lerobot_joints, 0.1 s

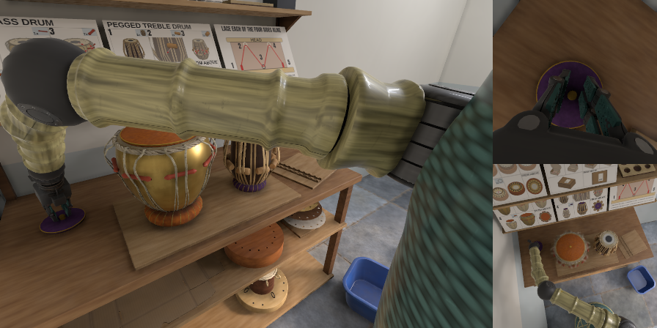R joints 100 4 -39 61 54 -29 -9, 952 -618 42, 32 -28 -91, -66 -75 0, 28. Torso joints 673. Base. Camera 337 82 581, -3 -89 -46, -100 3 1
{"j1.pos": 99.6, "j2.pos": 4.1, "j3.pos": -39.0, "j4.pos": 61.1, "j5.pos": 54.3, "j6.pos": -28.5, "j7.pos": -9.2, "grip.pos": 25, "t1.pos": 673.2, "forward.pos": 0.0, "left.pos": 0.0, "turn_left.pos": 0.0}

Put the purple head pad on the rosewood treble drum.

{"j1.pos": 99.7, "j2.pos": 4.1, "j3.pos": -39.0, "j4.pos": 61.2, "j5.pos": 54.3, "j6.pos": -28.5, "j7.pos": -9.2, "grip.pos": 1, "t1.pos": 673.2, "forward.pos": -0.1, "left.pos": 0.0, "turn_left.pos": 0.0}
